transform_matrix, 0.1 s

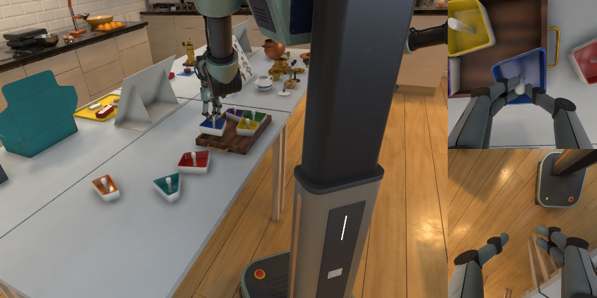R 208 -359 172, 0 0 -100, -7 100 0, 44, tips 0 -31 145, 12 30 147, -12 30 146. L 513 187 119, 2 -2 -100, -64 76 -3, 6, tips 0 11 144, 12 -12 146, -12 -13 146. Base. Camera -641 412 686, 83 -19 -53, -26 -96 -7
right matrix: -0.997 -0.074 -0.003 0.208 -0.074 0.997 -0.002 -0.359 0.003 -0.002 -1.000 0.172; gripper: 0.044; thumb: 0.000 -0.031 0.145; index: 0.012 0.030 0.147; middle: -0.012 0.030 0.146
left matrix: -0.765 -0.644 0.015 0.513 -0.644 0.765 -0.024 0.187 0.004 -0.029 -1.000 0.119; gripper: 0.006; thumb: 0.000 0.011 0.144; index: 0.012 -0.012 0.146; middle: -0.012 -0.013 0.146
base: 0.000 0.000 0.000

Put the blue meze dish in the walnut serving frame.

right matrix: -0.997 -0.074 -0.003 0.208 -0.074 0.997 -0.003 -0.359 0.003 -0.002 -1.000 0.172; gripper: 0.045; index: 0.012 0.031 0.147
left matrix: -0.771 -0.637 0.014 0.511 -0.637 0.770 -0.024 0.188 0.004 -0.027 -1.000 0.117; gripper: 0.000; thumb: 0.000 -0.004 0.136; index: 0.012 0.000 0.141; middle: -0.012 0.001 0.140
